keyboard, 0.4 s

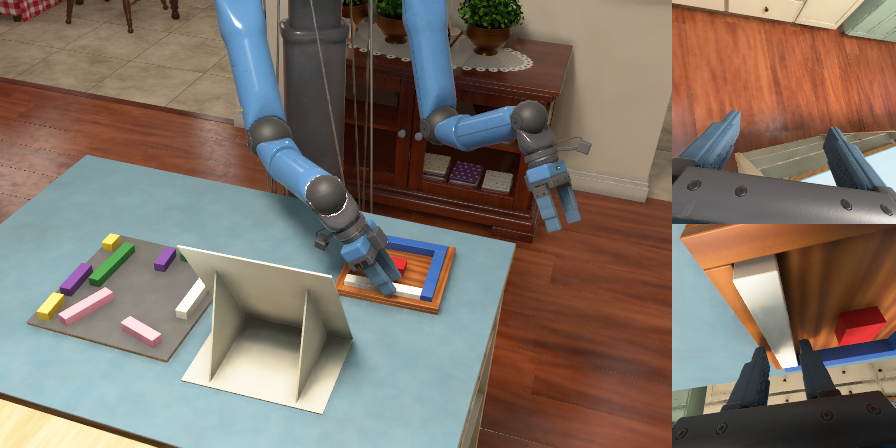R 125 992 1252, 58 79 -17, 29 0 96, 35. L 487 926 1377, 33 77 -55, -61 -27 -74, 94. Base. Camera 1031, 1 56 83, 100 -2 0

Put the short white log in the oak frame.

R> a29 r39 s2 e7
